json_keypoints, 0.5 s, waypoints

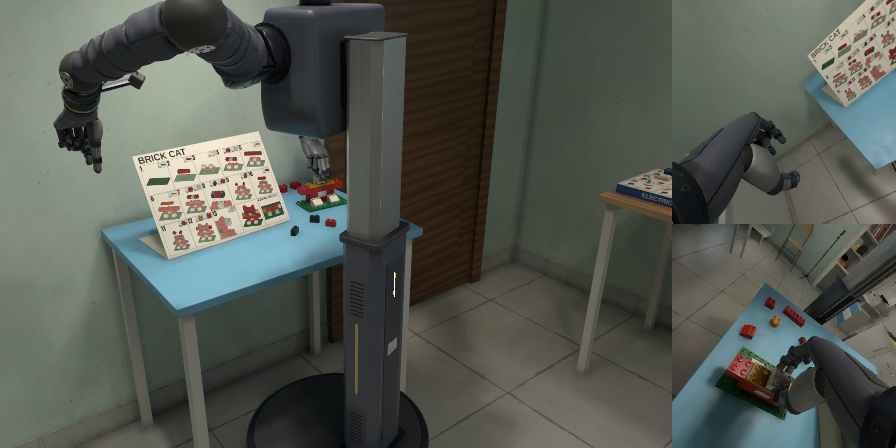R 348 -414 95, 0 0 -100, -90 43 0, 25, tips 15 26 124, 23 66 126, 6 66 124, -10 43 56, -22 42 51. L 291 449 373, 0 0 -100, -94 34 0, 31, tips 15 -15 124, 15 -78 125, 6 -43 74, -10 -40 66, -21 -40 59. Base. Camera -778 1125 722, 52 -76 -39, -82 -57 -1
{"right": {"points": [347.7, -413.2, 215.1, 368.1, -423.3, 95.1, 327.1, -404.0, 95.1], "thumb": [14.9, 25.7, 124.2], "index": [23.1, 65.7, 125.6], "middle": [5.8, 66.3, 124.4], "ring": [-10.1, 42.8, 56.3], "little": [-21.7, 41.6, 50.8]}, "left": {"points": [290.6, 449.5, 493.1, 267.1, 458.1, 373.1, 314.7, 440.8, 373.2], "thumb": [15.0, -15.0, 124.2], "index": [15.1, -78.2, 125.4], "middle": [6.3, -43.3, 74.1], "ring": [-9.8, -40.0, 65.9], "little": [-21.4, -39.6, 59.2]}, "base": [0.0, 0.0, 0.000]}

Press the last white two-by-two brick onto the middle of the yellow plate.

{"right": {"points": [347.3, -413.8, 200.1, 361.1, -420.7, 80.1, 333.6, -407.8, 80.1], "thumb": [19.8, 61.8, 109.3], "index": [20.7, 45.1, 118.5], "middle": [5.3, 50.4, 117.8], "ring": [-10.3, 43.2, 56.3], "little": [-21.2, 40.7, 51.4]}, "left": {"points": [290.7, 449.0, 493.3, 267.1, 457.8, 373.3, 314.9, 440.4, 373.4], "thumb": [15.0, -15.1, 124.2], "index": [15.2, -77.7, 125.4], "middle": [6.3, -43.3, 74.2], "ring": [-9.9, -39.9, 65.5], "little": [-21.2, -39.6, 59.3]}, "base": [-0.1, 0.0, 0.000]}
